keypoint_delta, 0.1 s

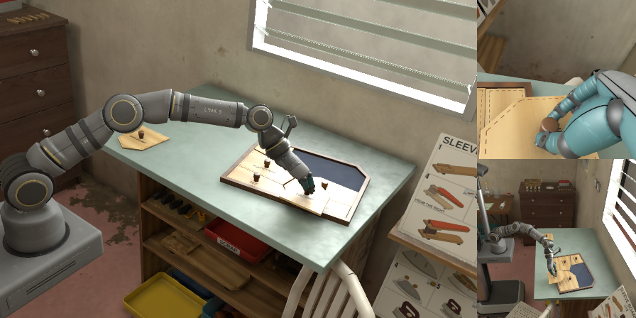R 225 652 957, 43 88 23, 46 1 -89, 5, tips 13 28 105, 13 53 105, 6 37 53. Base. Camera 1588, 4 52 85, 100 -8 0

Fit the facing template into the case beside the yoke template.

R501501501501499496497499505t500508498i501493498m500500501 B527498500
